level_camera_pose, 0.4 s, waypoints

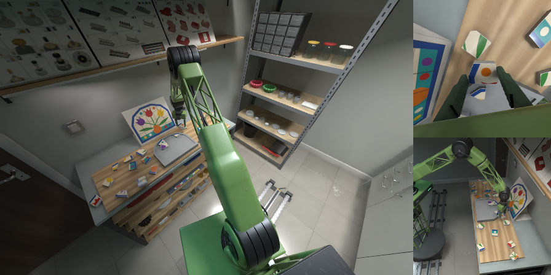R -222 770 927, 0 100 0, 100 0 -8, 59. Base. Camera 1740, 0 70 71, 100 0 0
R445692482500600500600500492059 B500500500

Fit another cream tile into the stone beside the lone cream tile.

R430693461500600500589500455048
